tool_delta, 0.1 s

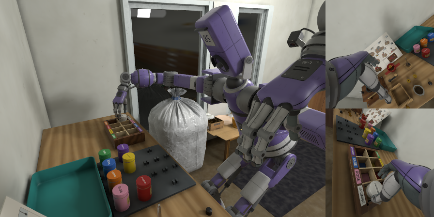R -263 430 1054, -3 100 0, -29 -1 -96, 64, tips 15 7 124, 24 86 125, 7 86 125, -10 41 65. L 176 169 271, 0 100 0, 93 0 37, 96, tips 15 12 123, 21 -106 124, 4 -106 125, -13 -107 122. Base. Camera 528, -1 36 93, 100 3 0

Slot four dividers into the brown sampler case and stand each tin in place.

R514532483500500499501t500499500i500500500m500500500r500499502 L500500500 B500500500
